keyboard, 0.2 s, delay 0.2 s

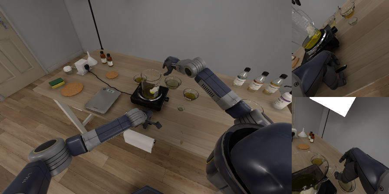R 113 403 610, -34 87 36, -7 -40 91, 21, tips 14 22 124, 15 72 125, 6 43 74, -10 41 66, -22 39 59. L 11 633 384, 1 100 1, -38 1 -92, 14, tips 17 -27 107, 17 -68 108, 6 -43 74, -10 -40 66, -21 -39 60. Camera 631, 0 72 69, 100 0 0

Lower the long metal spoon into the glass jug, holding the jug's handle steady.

L> x7 index -1 1 0
